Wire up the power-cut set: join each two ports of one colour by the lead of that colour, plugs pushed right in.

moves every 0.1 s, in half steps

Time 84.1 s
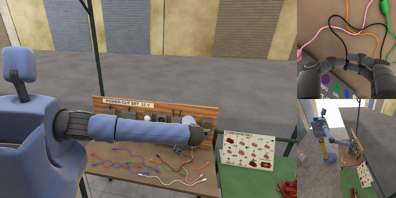C527 R569778549493599512414500448004t500486658i515510659m485514660e558646441

R520490496500552500500
R521490494500552500500
R519492494500552500500
R518496497500552500500
R520500507500550500500
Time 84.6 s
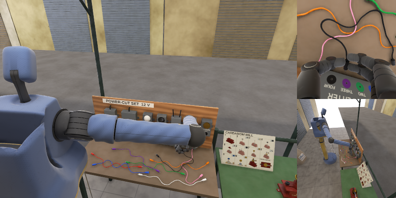C527 R576777548498599514400499495004t500486658i515510659m485514660e558646439

R521504520502548499500
R516508535501538497500
R514510540499526498500e489530548
R508508542500518500500
R508504536499512498500
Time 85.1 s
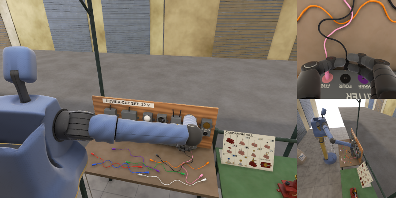C527 R581780557503599514404499527004t500486658i515510659m485514660e556651447

R504502520499506498500
hold
R497496497502500499500
hold
hold
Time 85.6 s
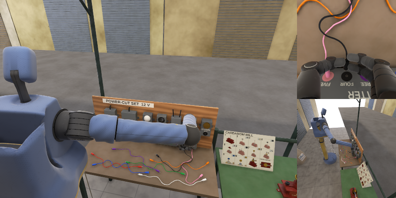C527 R582781560504599514405499530004t500486658i515510659m485514660e556653450

hold
hold
R498496501
R499498503500498500500
R500500506500496500500
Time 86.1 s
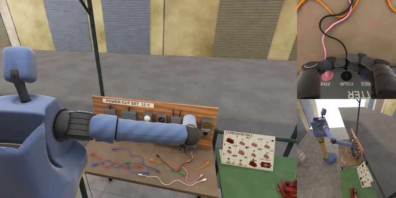C527 R582781560503599514404499529004t500486658i515510659m485514660e555653450

R501500508499494498500
R501500508499494498500
R499498509501494497500
R499498509501494497500
R501498508500494500500
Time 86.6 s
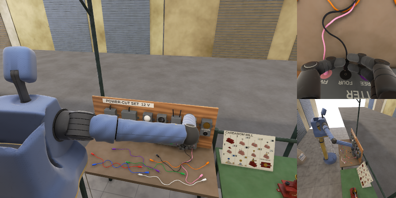C527 R582782563504599514403500524004t500486658i515510659m485514660e555655453

R501500508500494500500
R499500509
R499500509501496497500
R501498508
R501496508500498500500
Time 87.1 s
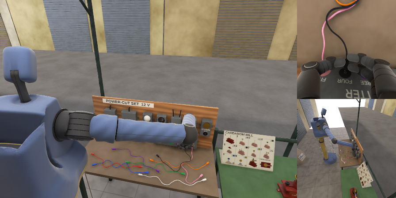C527 R583783566504599515402501520004t500486658i515510659m485514660e554656456

R499496509
R499496509
R499496509
R499496509
R500494511
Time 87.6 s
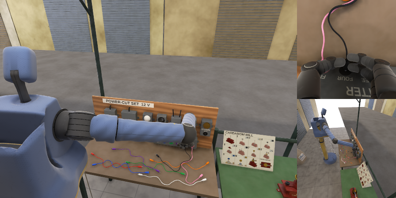C527 R584783569503599514402500519004t500486658i515510659m485514660e553658458

R496496495
R497496493
hold
hold
hold
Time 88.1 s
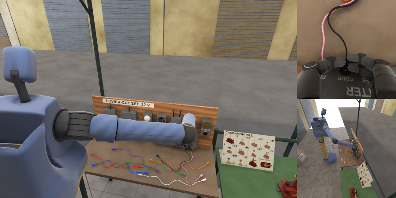C527 R584783568503599514402501519004t500486658i515510659m485514660e553658458

Rt500508496i500495498m500492497
Rt500511494i500493496m500489495
R496496500t500514492i500490495m500487494
R496496501m500486493
R497498503t500514491i500490495
hold
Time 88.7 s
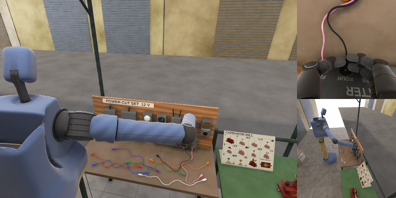C527 R584783568503599514402501519003t500486658i515509659m485514660e553658458

R498498505t500515491
R499498507
R499498509
R498498512499498498500
R500498515
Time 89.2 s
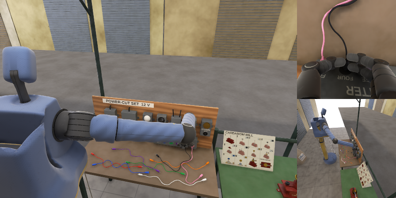C527 R584783570504599514402501519003t500486659i515509659m485514660e552658459

R500496517500500500500
R500498515
R499498520
R497498499
hold
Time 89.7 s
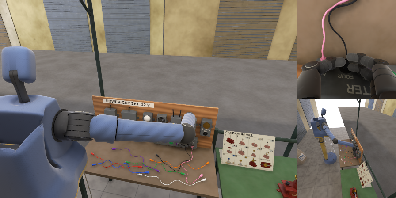C527 R584783570504599515402501519003t500486659i515509659m485514660e552659460

hold
hold
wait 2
R497496499
hold
hold
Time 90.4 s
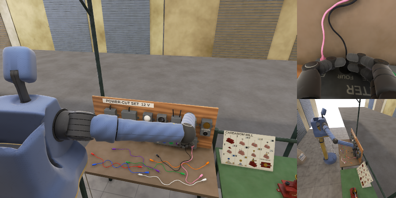C527 R584784570504599514402501519003t500486659i515509659m485514660e552659460

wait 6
Rt500514491
Rt500507495i500497497m500493496
Rt500497498i500507500m500502499
Rt500492500i500511501m500506500
Rt500491500i500511501m500507500
Rt500493501i500507501
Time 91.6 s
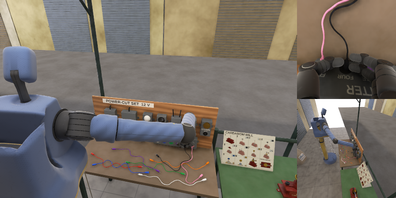C527 R584784570504599514402501519013t500482658i515517660m485517660e552659460

Rt500498500i500502500m500502500
R497494497
hold
hold
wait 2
R497490497
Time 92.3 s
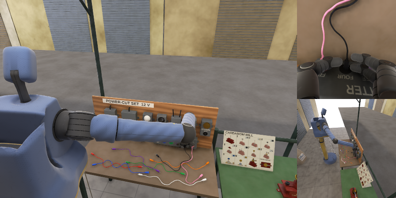C527 R584783570504599514402501519020t500478658i515521660m485521660e552658460

R494472491
R485458484500496500500
R466456479500488500500
R440464474500480500500
R415476469499470503500
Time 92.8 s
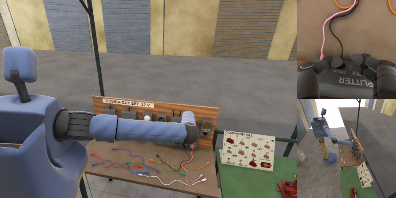C527 R577775566503599515401502511020t500478658i515521660m485521660e555653453

R397490468499462503500t500498500i500501500m500501500
R390498468499460503500
R390502468499458503500t500498500i500503500m500502500
R390502468499458503500i500502500m500502500
R390506466499460503500t500498501i500503500m500503500
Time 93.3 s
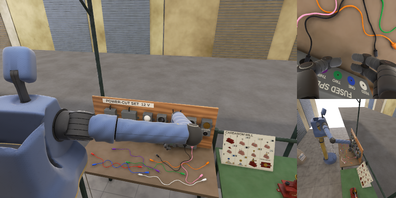C527 R549775558497599514403501474024t500476658i515523660m485522660e557649445

R390506466499460503500
R398516470499462503500t500497500i500502500m500502500
R410536474499466503500t500498500
R432552480499474503500e493524516
R461552490500486500500
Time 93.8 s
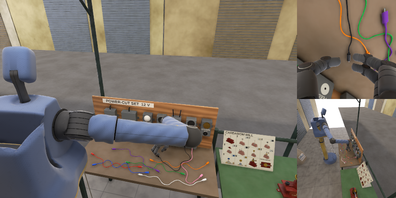C527 R524783551492599511416500445029t500473659i515525660m485525660e556653446

R488538496
hold
R499500498
hold
hold
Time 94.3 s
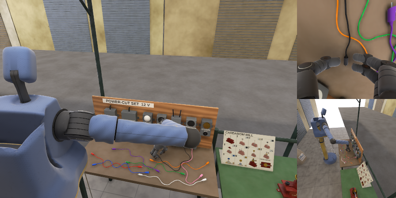C527 R523789550492599511417500444030t500473659i515525660m485525660e556655447

R497496499
hold
hold
R498504501500498500500t500502500i500499500m500499500
R497512503501496502500t500504499i500498499m500498499
R496518501t500502500i500499500m500499500
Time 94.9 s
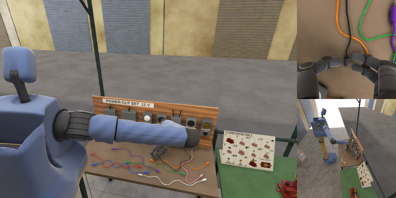C527 R523791551491599511418499442026t500475658i515524660m485524660e555656448

R496518501t500503499i500498499m500498499
R496514500t500502500i500497500m500497500
R497510499t500500499i500499500m500499500
R499506498t500503499i500497499m500497499
R499504498t500499500i500499500m500499500
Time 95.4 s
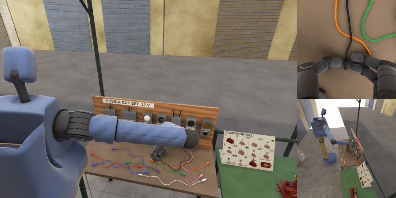C527 R522795551491599511418499442021t500478657i515522659m485521659e555658449

R499502498t500503499i500497499m500497499
Rt500499501i500500501m500500501
Rt500503500i500498500m500498500
Rt500505498i500496499m500496499
Rt500507497i500494499m500494498
Rt500506498i500494499m500494498
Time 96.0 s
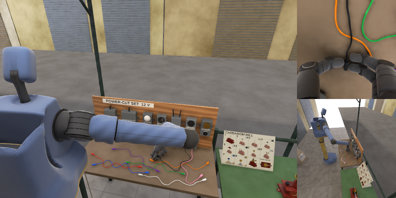C527 R523795551491599511418499442010t500484656i515516658m485516658e554659449

Rt500505499i500495499
Rt500504499i500496499m500496499
Rt500504499m500496499
Rt500505498i500496499m500495499
hold
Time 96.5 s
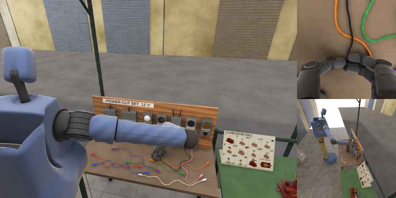C527 R523795551491599511418499442006t500486656i515513658m485515659e554659449

Rt500506498i500496499m500494498
Ri500496499
Rm500493498
Rt500506497i500496498
Ri500495498
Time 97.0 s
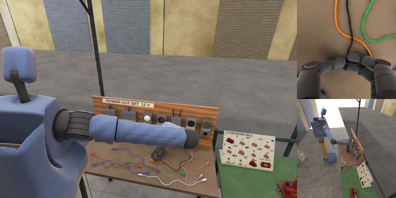C527 R523795551491599511418499442005t500486657i515512659m485514659e554659449

R497498499499498498500t500507497
Rm500493497
R497496499500500500500
hold
R499498496
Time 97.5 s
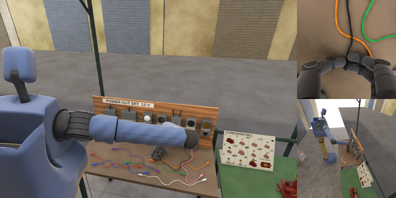C527 R523795551491599511419499442004t500486658i515512659m485514660e554659449

hold
hold
hold
R497470499
R499440498
R510410498500502500500
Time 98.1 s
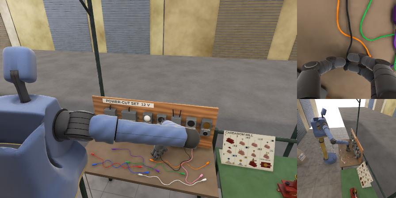C527 R523789551492599511419500442004t500486658i515512659m485514660e555656447

R520392496500504500500
R545392493500510500500
R565404491500514500500
R585422487500518500500
R598434487498520501500
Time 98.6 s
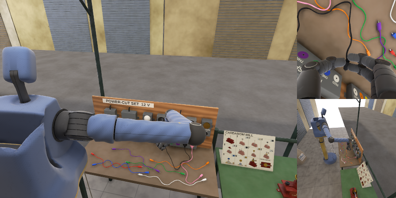C527 R537764549493599513413500450004t500486658i515512659m485514660e559642438

R604444485498520501500
R606450486499522498500
R608454485501522497500
R607456483499522498500
R612462483499524498500
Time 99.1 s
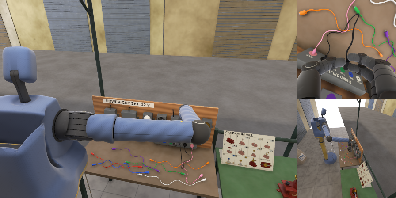C527 R567751545496599513405500469004t500486658i515512659m485514660e560634431

R612470483499524498500
R614478483501524497500
R614484483501524497500
R616492482499524498500
R613496485499524496500e497520536
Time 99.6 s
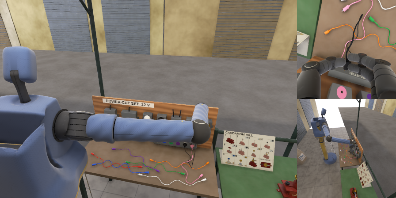C527 R595747542498599514401500488004t500486658i515512659m485514660e560634431

R603496498499522496500e494526550
R587492513500522496500e494532561
R560490526499518498500e491532568
R537488535499514498500e488534572
R521486541499510496500e485530571
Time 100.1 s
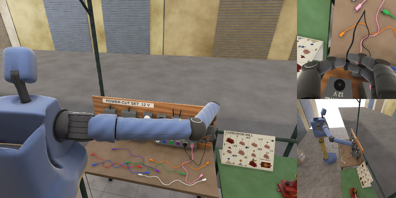C527 R620746545501599514400500509004t500486658i515512659m485514660e559639445

R510488537499508496500e487520563
R503490525e490514545
R499494507501502497500
hold
hold
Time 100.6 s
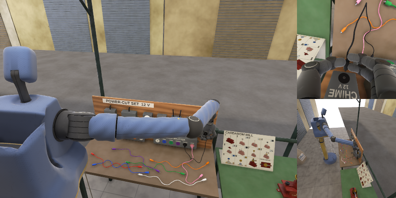C527 R622745551503599513401501513004t500486658i515512659m485514660e558641451

hold
hold
hold
hold
hold
hold
